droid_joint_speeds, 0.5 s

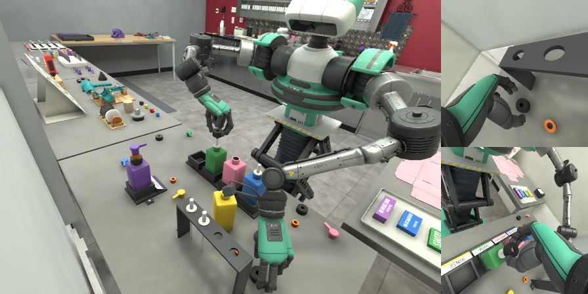R joints 102 44 -97 95 130 -75 -75, 433 -83 208, -1 0 -100, -50 87 1, 28, tips 15 24 124, 24 66 125, 6 67 125, -10 42 56, -22 41 51. L joints 89 39 -107 80 49 -73 105, 607 276 44, 1 1 -100, -65 -76 -1, 57, tips 15 -11 124, 24 -83 126, 7 -83 125, -10 -41 66, -21 -40 59. Torso joints 270. Base. Camera 901 392 561, -61 -59 -53, -73 68 8

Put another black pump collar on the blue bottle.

[-0.04, 0.00, -0.01, 0.01, -0.05, 0.05, -0.01, 0.86, 0.000, 0.000, 0.000, 0.000, 0.000, 0.000, 0.000, 0.000, 0.000, 0.000, 0.000, 0.000, 0.000, 0.000, 0.000, 0.00, 0.00, 0.00, 0.00, 0.00, 0.00, 0.00, 0.40, 0.000, 0.000, 0.000, 0.000, 0.000, 0.000, 0.000, 0.000, 0.000, 0.000, 0.000, 0.000, 0.000, 0.000, 0.000, 0.000, 0.000, 0.000, 0.000]
